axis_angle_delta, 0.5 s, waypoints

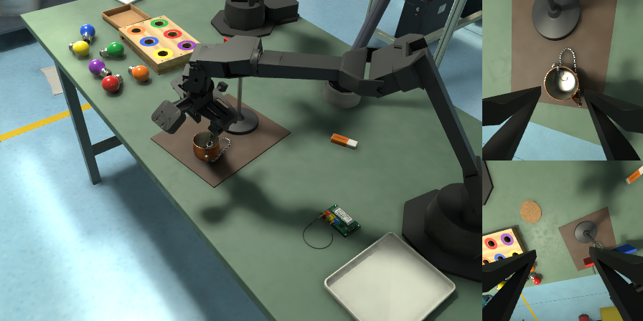R 256 -106 284, 5 -3 -100, 1 100 -3, 66. L 426 73 97, -12 -22 -97, -35 92 -17, 53. Camera 697 737 707, -34 -63 -70, -90 44 3

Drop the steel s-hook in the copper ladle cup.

right rotation: 0.91 -0.20 -0.37 0.1
left position: 0.4 1.3 5.6; rotation: -0.89 -0.43 0.14 0.3; gripper: 6.6
